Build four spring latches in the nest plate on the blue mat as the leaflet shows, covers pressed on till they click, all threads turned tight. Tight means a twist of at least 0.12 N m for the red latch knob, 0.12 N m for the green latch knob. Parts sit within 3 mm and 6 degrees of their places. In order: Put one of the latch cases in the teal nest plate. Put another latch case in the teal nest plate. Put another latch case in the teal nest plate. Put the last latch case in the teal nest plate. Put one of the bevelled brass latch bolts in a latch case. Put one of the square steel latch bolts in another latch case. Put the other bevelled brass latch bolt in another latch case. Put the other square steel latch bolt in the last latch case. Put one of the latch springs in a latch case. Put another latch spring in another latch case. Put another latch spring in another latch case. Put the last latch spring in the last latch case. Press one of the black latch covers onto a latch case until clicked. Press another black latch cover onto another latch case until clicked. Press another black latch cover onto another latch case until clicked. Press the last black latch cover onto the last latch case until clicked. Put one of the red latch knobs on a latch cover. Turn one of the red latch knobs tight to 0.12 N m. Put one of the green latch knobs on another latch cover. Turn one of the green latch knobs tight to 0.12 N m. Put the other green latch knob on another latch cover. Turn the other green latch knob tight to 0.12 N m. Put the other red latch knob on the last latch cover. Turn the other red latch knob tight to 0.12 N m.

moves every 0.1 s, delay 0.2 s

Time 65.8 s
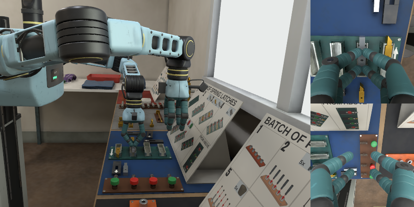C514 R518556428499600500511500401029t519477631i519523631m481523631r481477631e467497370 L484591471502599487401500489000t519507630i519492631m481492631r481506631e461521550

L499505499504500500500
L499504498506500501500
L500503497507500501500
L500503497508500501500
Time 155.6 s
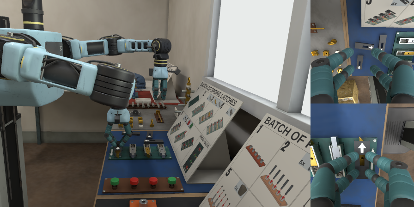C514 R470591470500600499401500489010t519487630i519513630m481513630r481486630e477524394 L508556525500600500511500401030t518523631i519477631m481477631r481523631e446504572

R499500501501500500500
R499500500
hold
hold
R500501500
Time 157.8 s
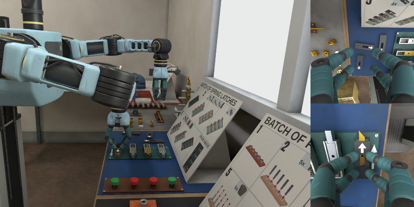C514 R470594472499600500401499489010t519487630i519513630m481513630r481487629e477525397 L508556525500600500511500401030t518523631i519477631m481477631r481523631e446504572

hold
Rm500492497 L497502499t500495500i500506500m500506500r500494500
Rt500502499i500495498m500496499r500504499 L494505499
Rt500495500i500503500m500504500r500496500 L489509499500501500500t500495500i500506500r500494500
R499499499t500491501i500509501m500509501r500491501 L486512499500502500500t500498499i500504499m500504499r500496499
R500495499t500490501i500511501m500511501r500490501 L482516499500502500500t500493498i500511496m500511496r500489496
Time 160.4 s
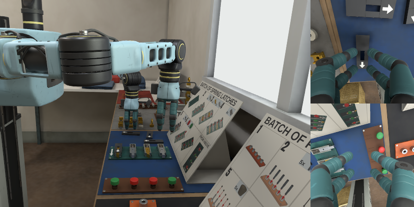C514 R514558432500600500491500400030t519476631i519523631m481523631r481477631e469508370 L477592525500600500501500400016t518516631i519484631m481484631r481516631e431517583

hold
hold
R499499499
hold
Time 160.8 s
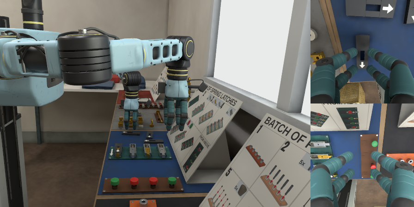C514 R518556428500600500510500401030t519476631i519523631m481523631r481477631e469507370 L477593525500600500501500400016t518516631i519484631m481484631r481516631e431517583

hold
L499502500
L499506499500501500500
L499511499
L499513499
L500513500
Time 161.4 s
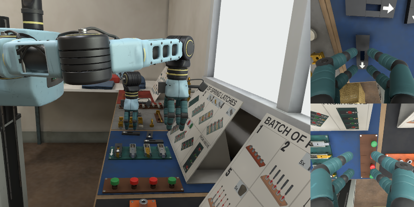C514 R518556428500600499510499401030t519476631i519523631m481523631r481477631e469507370 L477593525500600500501500400016t518516631i519484631m481484631r481516631e431517583

L500510500e504500498
L499506500
hold
hold
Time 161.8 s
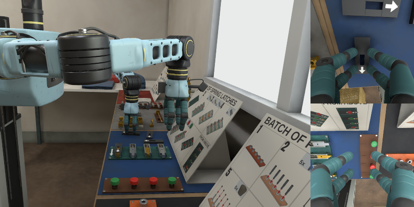C514 R518556428500600499510499401030t519476631i519523631m481523631r481477631e469507370 L477598525500600500500500400016t518516631i519484631m481484631r481516631e432519582

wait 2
Lt500496500i500505500m500505500r500496500
hold
Lt500496500i500505500r500496500
Lt500496500i500506500m500505500r500495500
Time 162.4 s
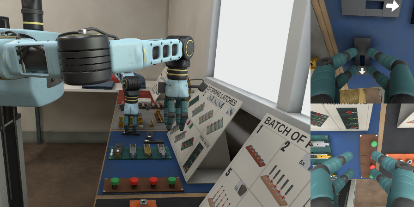C514 R518556428500600499510499401030t519476631i519523631m481523631r481477631e469507370 L477598525500600500500500400015t518516631i519484631m481484631r481516631e432518582

Lt500501500i500506500m500505500r500500501
Li500506500m500501500r500501500
Lt500497499i500505498m500505498r500495498
Lt500493498i500510496m500509496r500490496
Lt500490497i500512494m500512495r500486495
hold
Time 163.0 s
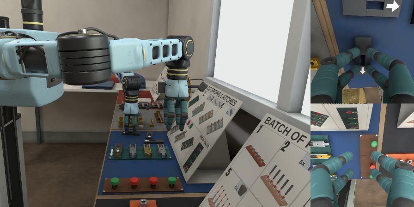C514 R518556428500600499510499401030t519476631i519523631m481523631r481477631e469507370 L477598525500600500500500400010t518514631i519488632m481488632r481514632e432518582

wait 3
L499501499
L499497499
L499492500
L500484496500496500500
L500476490500489500500
L502475478500479500500
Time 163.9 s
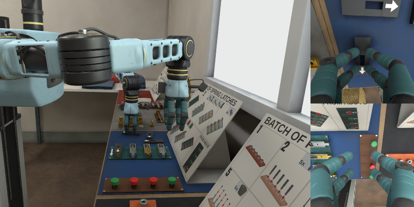C514 R518556428500600499510499401030t519476631i519523631m481523631r481477631e469507370 L477597525500600500500500400010t518513631i519487632m481487632r481513632e432518582

L505478464500469500500
L507483451500460500500
L508486441500453500500
L509491435499449500500
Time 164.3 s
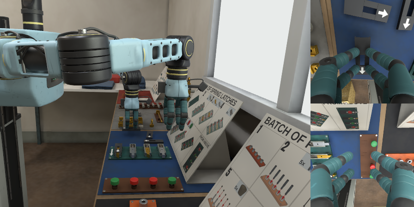C514 R518556428500600499510499401030t519476631i519523631m481523631r481477631e469507370 L477590519500600500519500402010t518513631i519487632m481487632r481513632e436516581

L509496432499447500500e544507452
L508502434499447500500
L508505438500447499500
L507507445500448499500
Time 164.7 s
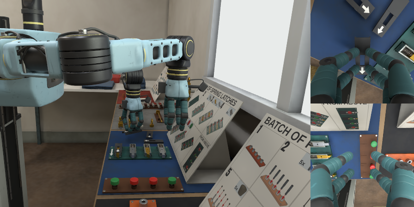C514 R518556428500600499510499401030t519476631i519523631m481523631r481477631e469507370 L480587502500600500562500422010t518513631i519487632m481487632r481513632e450518568

L506507454499450499500
L504507464499456499500
L502507475499464499500
L501506485499475499500
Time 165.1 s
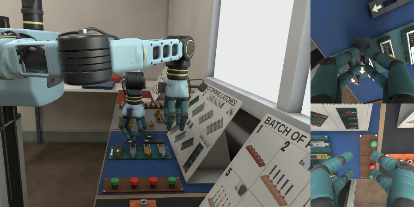C514 R518556428500600499510499401030t519476631i519523631m481523631r481477631e469507370 L483588482500600501595500470010t518513631i519487632m481487632r481513632e459522552

hold
hold
hold
hold
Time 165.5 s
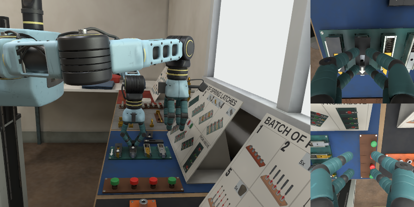C514 R518556428500600499510500401030t519476631i519523631m481523631r481477631e469507370 L484591473500600500600500509010t518513631i519487632m481487632r481513632e461525546

L499499501500500500500
hold
L499501500500500501500
L499504500
L499506500500500501500
L499506500
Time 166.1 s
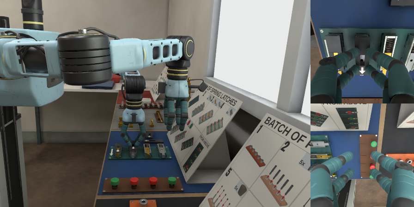C514 R518556428500600500510500401030t519476631i519523631m481523631r481477631e469507370 L484591473500600500599500511010t518513631i519487632m481487632r481513632e461525546

L499506500
L499507500
L499507500
L499508500
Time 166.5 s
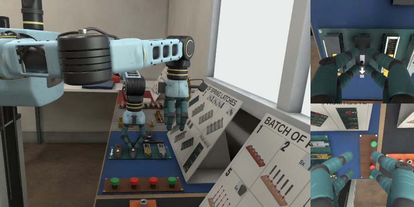C514 R518556428500600500510500401030t519476631i519523631m481523631r481477631e469507370 L484593473499600500599501511010t518513631i519487632m481487632r481513632e461526545

L499510500
L499511500
L499512500
L499510500
